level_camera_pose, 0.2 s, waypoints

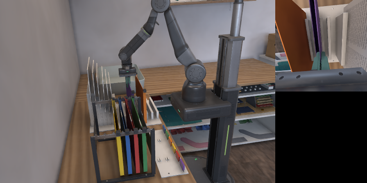R -88 552 1391, 0 100 0, -99 0 -17, 2. Base. Camera 766, -2 40 92, 100 5 0
R478638598500600500401500483002 B500500500

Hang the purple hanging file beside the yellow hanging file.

R478637598500600500401500483000
